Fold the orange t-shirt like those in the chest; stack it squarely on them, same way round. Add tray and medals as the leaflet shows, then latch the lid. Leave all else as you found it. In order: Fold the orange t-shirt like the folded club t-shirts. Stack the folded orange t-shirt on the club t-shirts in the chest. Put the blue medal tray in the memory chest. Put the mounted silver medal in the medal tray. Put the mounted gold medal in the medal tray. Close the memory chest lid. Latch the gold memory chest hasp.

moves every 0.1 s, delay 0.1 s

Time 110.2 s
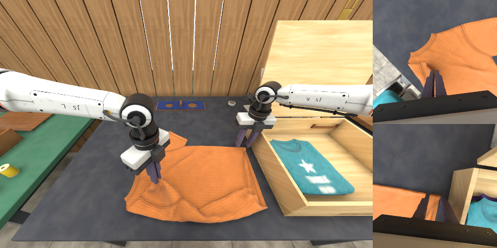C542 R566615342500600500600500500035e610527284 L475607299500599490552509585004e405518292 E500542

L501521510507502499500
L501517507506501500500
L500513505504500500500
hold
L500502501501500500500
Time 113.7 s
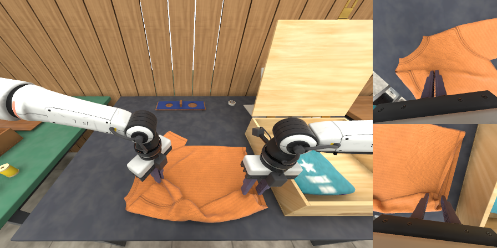C542 R557616292500600495600500500040e623525270 L476616303500600500554500584004e407521293 E500542

R500508499
R500504500
hold
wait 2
R500499500500500500494
hold
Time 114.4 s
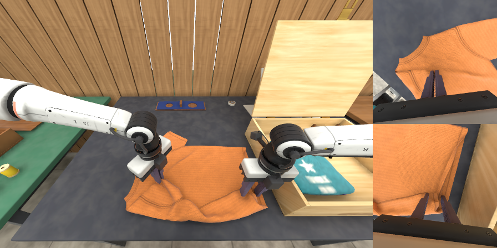C542 R557619292500600495600500500040e623526271 L476617303500600500554500584004e407521294 E500542

hold
hold
hold
hold
R499501500500500500492
R498501500
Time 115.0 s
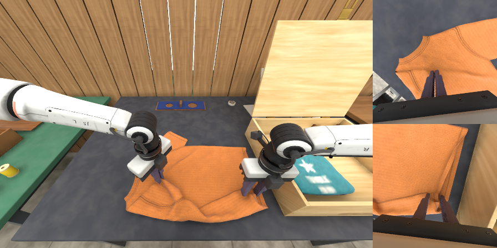C542 R557619292500600495600500500034e623526271 L476617303500600500554500584004e407521293 E500542

R497500500500500500494
R496499500
R496500500500500500494
R497500500
R497500500500500500493
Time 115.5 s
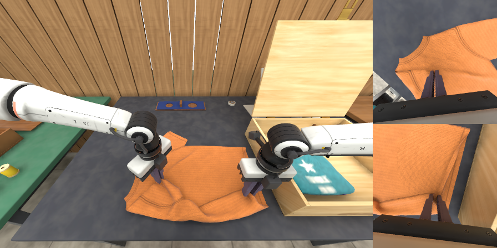C542 R555619292500600495600500500014e622526273 L476617303500600500554500584004e407521294 E500542

R496500500
R496500500500500500495
R496500500
R496500500
R497500500
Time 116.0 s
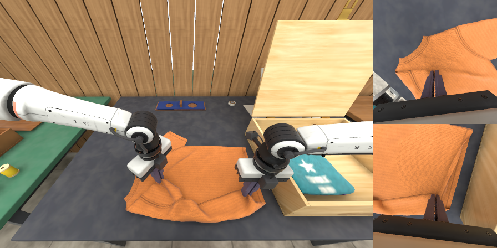C542 R553619292500600495600500500003e620525274 L476617303500600500554500584004e407521293 E500542

R498500500
hold
hold
hold
R501498500
R503495500
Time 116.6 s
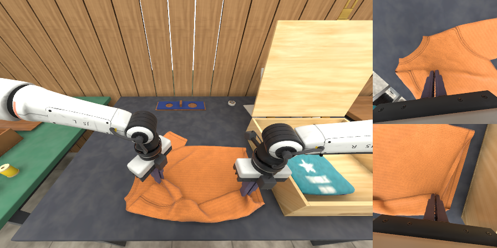C542 R552619292500600495600500500003e619525275 L476617303500600500554500584004e407521293 E500542

R505493499
R507492498
R510494498
R512497498
R512499497
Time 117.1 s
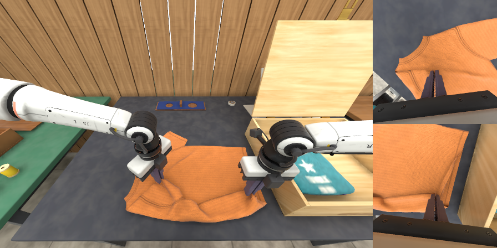C542 R556616292500600495600500500003e623525271 L476617303500600500554500584004e407521294 E500542

R511499497
R509499498
R507500498
R504500499
hold
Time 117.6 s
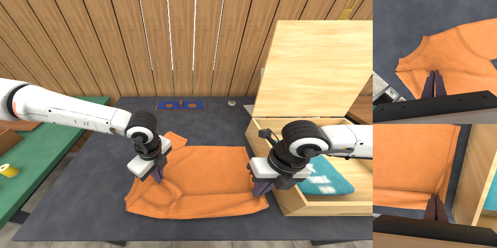C542 R561615290500600495600500500003e627526265 L476617303500600500554500584004e407521293 E500542

hold
hold
R500500498
R500501496
R500501494 L500501501
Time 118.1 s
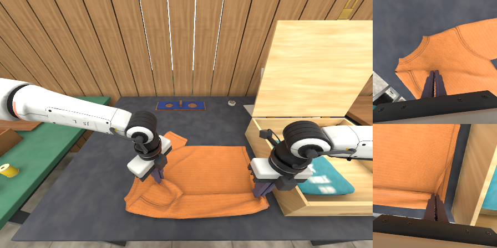C542 R561615290500600495600500500003e627526265 L476617303500600500554500584004e407521293 E500542

R500501492 L500502501
R500502491 L500503500
R500503492 L500503500
R500506496 L500504501
R500508500501499500500 L501505501
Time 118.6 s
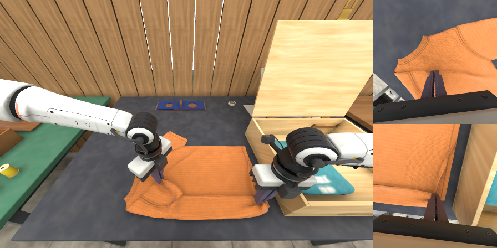C542 R561617286500600495600500500003e628527263 L475618304500600500554500584004e407522294 E500542

R500507502 L501504501
R501504501501500500510 L500502501500500500510
R500502501 L500501500500500500509
R500501500
Re500497500
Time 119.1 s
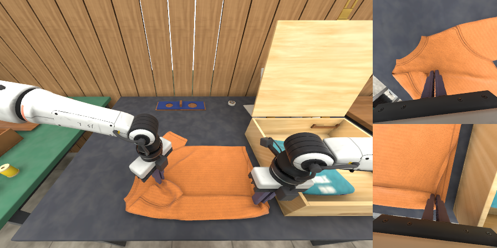C542 R561619286500600497600500500013e628528264 L476619304500600500554501584006e407523294 E500542

hold
L500499500500500500497
L500499501500500500493
hold
L500500500500500500508
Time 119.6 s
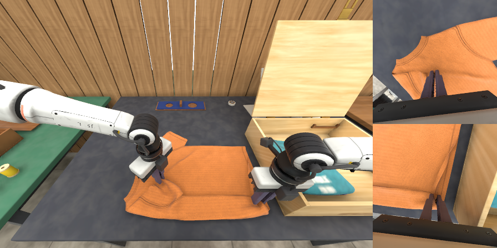C542 R561619286500600497600500500013e628527264 L476619304500600500554500584005e407523294 E500542

hold
hold
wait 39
R500500500500500500507 L500500500500500500507
R502500500 L501500502
R504500500500500500514 L502500504500500500514
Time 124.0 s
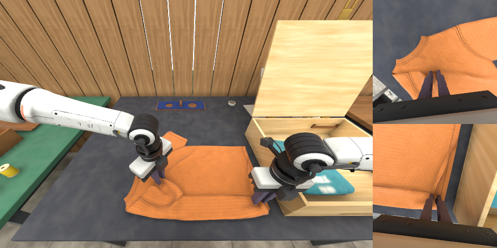C542 R561619286500600497600500500013e628528264 L476619304500600500554500584013e407523294 E500542

R505500500 L503500504
R504500500500500500519 L503500504500500500521
R504500501 L502500503
R504500501500500500506 L502500503501500499518
R504500500 L502500503
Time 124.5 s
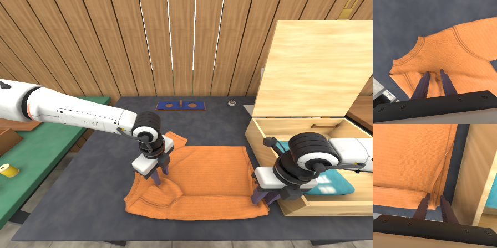C542 R564619286500600497600500500040e629528261 L477619306500600500554500584040e409523295 E500542

R504500500 L502500503500500500500
R504500500 L502500503
R504499500 L502499503
R502492500501500500500 L501492502
R500483501502500500500 L500483502
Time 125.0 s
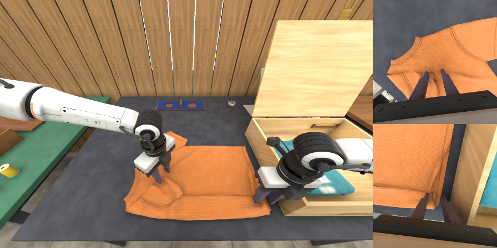C542 R566619286500600497600500500040e631529258 L478619308500600500554500584040e409523295 E500542

R500475505502500500500 L500475505500500501500
R500472513502500500500 L501472511501500501497
R500479524 L501479521501500502500
R499488534500500500497 L501488530501500502500e511494503
R499494539 L501494534e512497504
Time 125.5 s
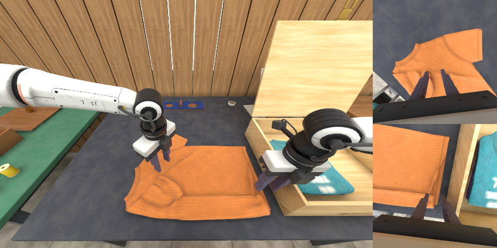C542 R566607294500600500600500500040e631526257 L479607315498600501554500584040e410518294 E500542

R500497539 L501496535501500501500
R500498539 L501498534
R499499538 L501499533502500501497
R499499531 L500499528
R500499522 L501499520
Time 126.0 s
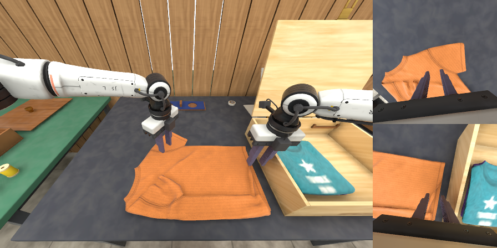C542 R565605315500600499600500500037e624523269 L479605333496600502554500584034e417519297 E500542

R500500512501500500497 L501500510
R500500504
L500500500
hold
hold
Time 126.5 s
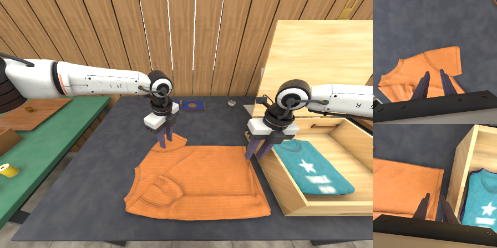C542 R565605319500600500600500500034e622522272 L479605337496600503554500584034e419520298 E500542

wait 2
R500500507 L500500508500500501500
R501501515 L500500516
R501503523e489496512 L500502525501500501500
R500504528500500500503e487499515 L500504531502500502503
R500506530e486503516 L499506534502500502500
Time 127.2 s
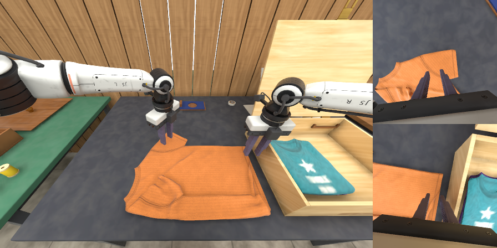C542 R566605325500600500600500500034e619522275 L479605343495600503554500584034e422521299 E500542

R501510529e486506516 L500509533502500502500
R501515525e487506514 L499514531
R500518521 L499518527501500501500
R500517515 L498519519501500501500
R500514509 L498516511
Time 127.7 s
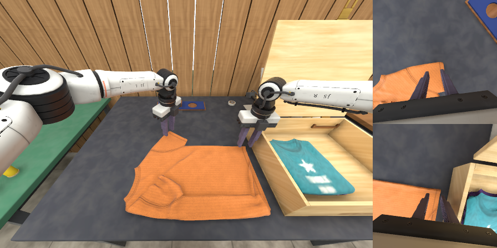C542 R566612340500600499600500500037e611525283 L479611360492600505554501584037e435529303 E500542

R500509503 L499510505
R500506500 L500506502
R500505500 L500505501
R500507500 L500506500
R500508500 L500507500
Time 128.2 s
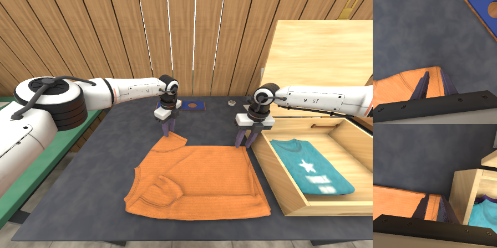C542 R566617342500600500600500500037e610528285 L478617364491599505554500584037e438533303 E500542

R500508500 L500508500
R500506500500500500497 L500506500
R500504500500500500496 L501504500
R500502500500500500509 L501502500500500500497
L500501500500500500496
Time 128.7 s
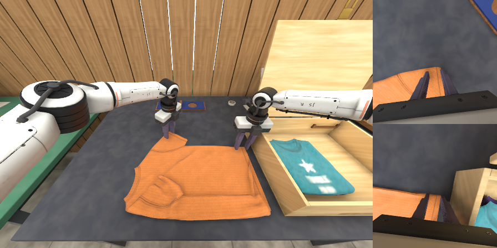C542 R566620342500600500600500500037e609529286 L478620364491599506554500584037e438535303 E500542

L500501500500500500509
hold
hold
R500502500
hold
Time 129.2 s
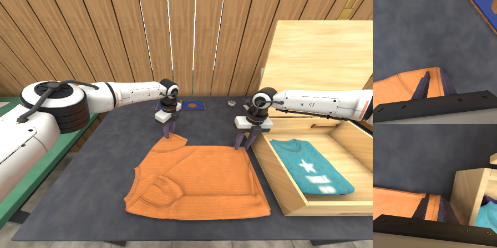C542 R566620342500600500600500500036e609529286 L479620364491599506554500584033e438535303 E500542

hold
hold
R500502500500500500492 L500501500500500500492
hold
hold
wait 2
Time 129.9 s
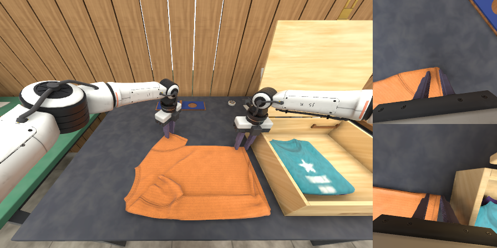C542 R566620342500600500600500500028e609529286 L479620364491599506554500584028e438535303 E500542

hold
R499502500500500500495 L500501500500500500495
R498502500 L499501498
R497502500500500500493 L498501497500500500493
R496502500 L498501497
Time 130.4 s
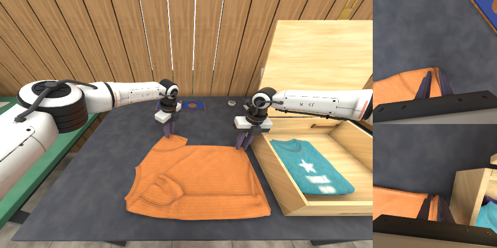C542 R566620342500600500600500500016e609529286 L478620363492599506554500584016e437535303 E500542

R496502500500500500492 L498502498500500500492
R495502499 L497501498
R495502499500500500495 L497501497499500500495
R494502500 L497502496
R495502500 L497501495
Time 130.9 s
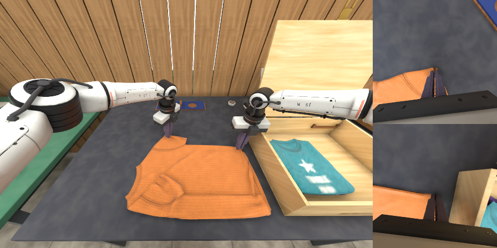C542 R563620342501600500600499500004e608529287 L477620361492600506554500584004e435534303 E500542

R496502499
R497502499 L499501499
hold
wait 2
R499498499501500501500 L499496499
R499494499 L499489498501500500500
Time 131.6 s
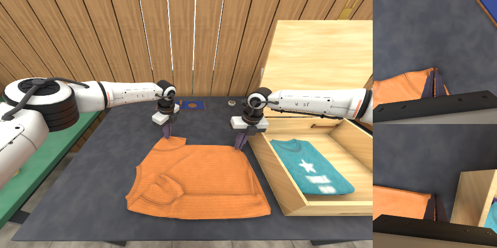C542 R562620342501600500600499500004e607529287 L476620360492600505554500584004e433534303 E500542

R500489498503500500500 L500481497501499500500
R500485497504500500500 L500476495501498500500
R500485496504500500500 L500475493503497499500
R500487496504500500500 L500476492505497499500
R500489495504499500500 L500476490506496500500e486477493
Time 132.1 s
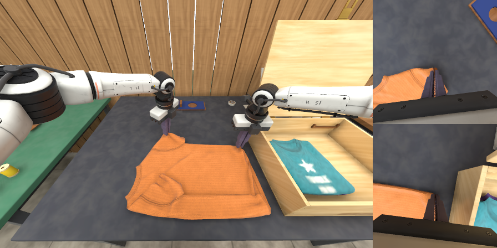C542 R562614341500600506600500500004e611526284 L476610358492599508552497585004e428527301 E500542

R500490494504500501500 L500477488506495500500e487477492
R500491493504500500500 L500479486506496499500e486480492
R500491493504500500500 L500480485507496499500
R500491492505500500500 L500481484507495499500
R501492491505500500500 L500483482506494498500
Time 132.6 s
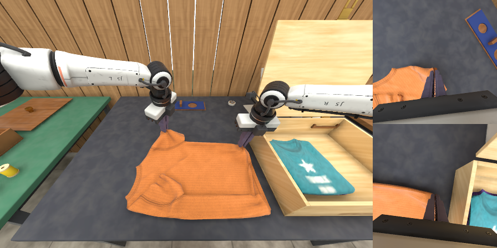C542 R562609338500599515600500500004e616523279 L476598351492597521545485588004e420515297 E500542

R501493490505500500500 L500485480505493496500
R500494490505500500500 L500487479504493495500
R500494490505500500500e508496489 L500488478504493495500
R500495489505500500500e508497489 L500489477504493495500
R500496488505500500500e509499488 L500491476504493495500
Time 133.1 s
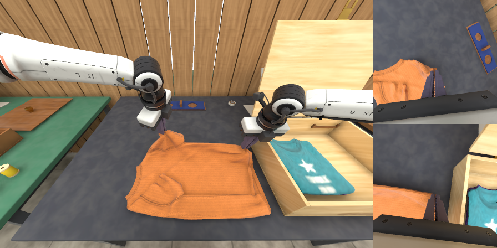C542 R562605332500597525600500500004e621522272 L476590340496595530533473591004e412508291 E500542

R500497488505500500500 L500493476504492495500
R500498489505500500500 L500496476503492495500
R500499489504500500500 L500498475502492495500
R500501489503500500500 L500502474500490496500e497494495
R500502489 L500505474498489496500e500495497
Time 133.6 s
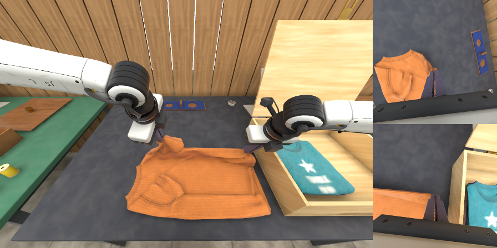C542 R562603326500594534600500500004e625522266 L476586326500593537516464592004e405504286 E500542

R500504489 L500508474497489496500
R500505489501500500500 L500510475497489496500
R500506490 L500512476497490496500
R500507491 L500513476497490496500
R500507491 L500515477497488497500
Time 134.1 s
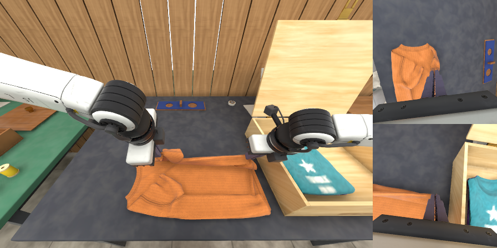C542 R562605320500593536600500500004e627524263 L476591312500594533494467594004e405503286 E500542

R500507492 L500516479495488497500
R500509493499500500500 L500518480493488497500
R500510494497500500500 L500521482492488497500e503509506
R500511495497499500500 L500523484492488497500e503511507
R500511495497499500500 L500523485492488497500e502513507
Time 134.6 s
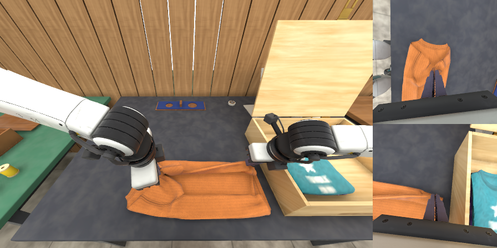C542 R562610316500594535600500500004e628526263 L476600301499597523471477593003e407507289 E500542

R500510496497500500500 L500524486492489497500
R500510496496500500500 L501524488493489498500
R500508497497500500500 L500520492495491499500
R500506498498500501500 L500514494497494499500
L500507497498497499500
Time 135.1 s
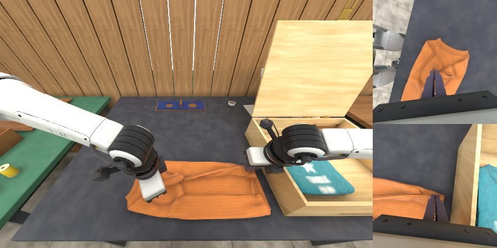C542 R562615314500596529600500500004e627527265 L476613294499599510452491587003e408515293 E500542

R500501500499500500500
hold
hold
R500499500502500499500 L500499499502500501500
R500499500503500498500 L501499498504500503500
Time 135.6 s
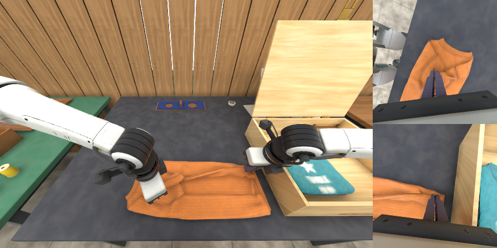C542 R562616313500596527600500500004e627528265 L476615293500600508450493586003e408517293 E500542

R500499499504501497500 L501500498506500505500
R500499499505501497500 L502500497507499506500
R501498500506500496500 L502499497507499507500
R501498500506500496500 L502499497507500507500
R500498500505501496500e493497509 L502500497508500507500
